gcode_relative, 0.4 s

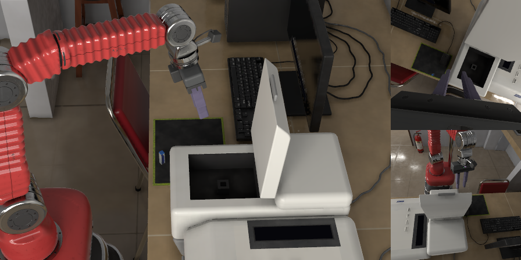R 488 171 361, 22 2 -97, 24 -97 3, 36. Camera 422 -1017 1523, 3 69 -72, 100 -4 0

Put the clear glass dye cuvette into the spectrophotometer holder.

G91 G1 X-36.9 Y42.1 Z-74.2 A-0.6 B4.3 C5.6 S35.7
